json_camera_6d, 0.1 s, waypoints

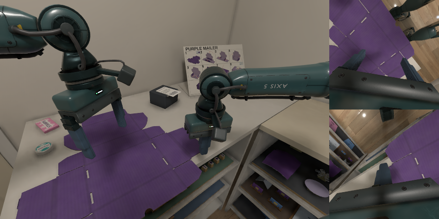R 115 119 428, 3 85 53, -98 13 -15, 0. L -129 59 326, 12 87 48, -37 49 -79, 96. Base. Camera 394, 0 -85 -52
{"right": {"position": [0.115, 0.119, 0.428], "rotation": [0.198, 0.515, -0.834, -0.980, 0.131, -0.151], "gripper": 0.000}, "left": {"position": [-0.129, 0.059, 0.326], "rotation": [0.920, 0.081, -0.384, -0.373, 0.487, -0.790], "gripper": 0.096}, "base": [0.000, 0.000, 0.000]}

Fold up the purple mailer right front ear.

{"right": {"position": [0.115, 0.118, 0.427], "rotation": [0.200, 0.516, -0.833, -0.979, 0.130, -0.155], "gripper": 0.000}, "left": {"position": [-0.126, 0.065, 0.321], "rotation": [0.947, 0.024, -0.319, -0.288, 0.496, -0.819], "gripper": 0.096}, "base": [0.000, 0.000, 0.000]}
